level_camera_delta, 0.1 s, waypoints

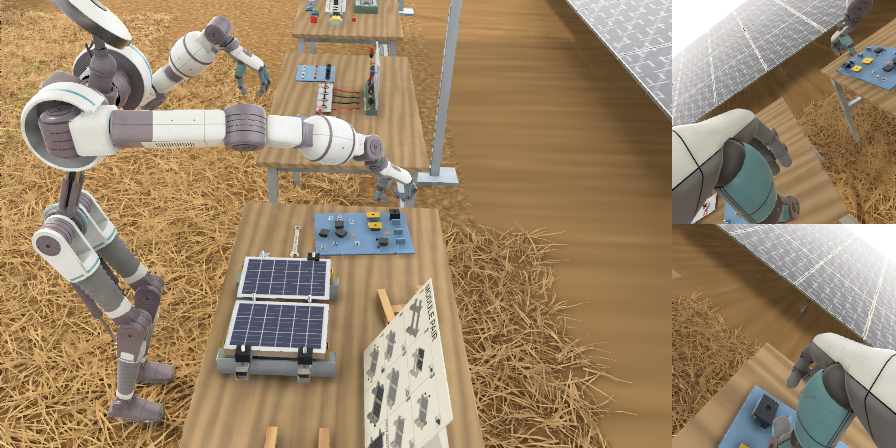R 227 1152 1830, -1 100 1, 99 1 11, 26, tips 24 26 133, 25 90 135, 9 54 93. L -297 942 2273, 0 100 1, -100 0 3, 40, tips 21 -28 153, 33 -89 155, 9 -88 155. Base. Camera 1232, 1 56 83, 100 -2 0

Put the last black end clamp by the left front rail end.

R504507504499505498499t500500500i500500500m500500500 L501500499500500500499t500500500i501499500 B500500500
